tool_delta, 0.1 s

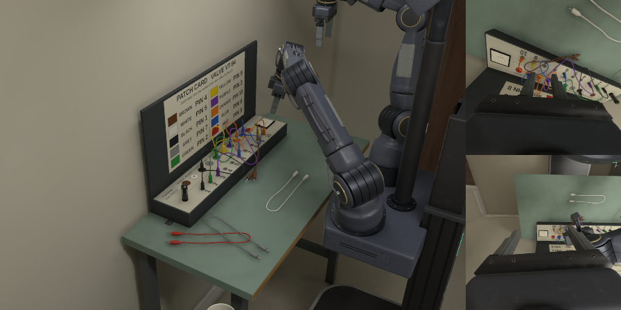R 320 647 1794, 0 100 -1, -43 0 -91, 100. L 150 885 1722, -23 97 7, -22 1 -97, 32. Base. Camera 1110, 0 53 85, 100 0 0

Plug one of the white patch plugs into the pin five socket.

R500500500 L552527478495522476500 B500500500
